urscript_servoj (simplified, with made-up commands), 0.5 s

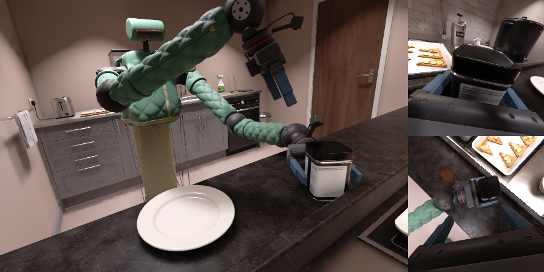R joints 81 8 -53 54 67 -89 162, 1070 27 225, 23 33 -92, 82 -57 0, 106. L joints 54 9 -30 55 -110 24 -40, 1180 53 51, 82 -56 -14, -56 -83 0, 102. Torso joints 659. Camera 1401 -376 290, -84 46 -28, 50 86 -9
right: servoj([1.4178, 0.1483, -0.9239, 0.9364, 1.1656, -1.5502, 2.8351])
right: rq_move(9)
left: servoj([0.9377, 0.1613, -0.5300, 0.9586, -1.9129, 0.4184, -0.7046])
left: rq_move(19)
set_torso([0.659])

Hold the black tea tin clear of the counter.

right: servoj([1.4179, 0.1487, -0.9230, 0.9354, 1.1654, -1.5506, 2.8331])
left: servoj([0.9393, 0.1611, -0.5295, 0.9574, -1.9073, 0.4202, -0.7078])
left: rq_move(108)
